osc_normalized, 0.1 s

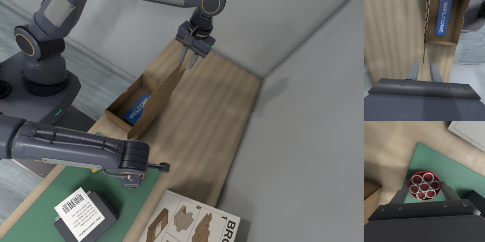R 594 15 821, -1 0 -100, 51 -86 0, 85. L 541 396 1011, 0 -4 -100, -100 4 0, 29. Base. Camera 651 -56 1461, -2 47 -88, 84 48 24

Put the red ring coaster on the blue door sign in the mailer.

[-0.120, -0.048, 0.056, 0.000, -0.010, -0.047, -0.36, -0.003, -0.001, 0.002, 0.000, 0.000, 0.000, 0.47, 0.000, 0.000, 0.000]
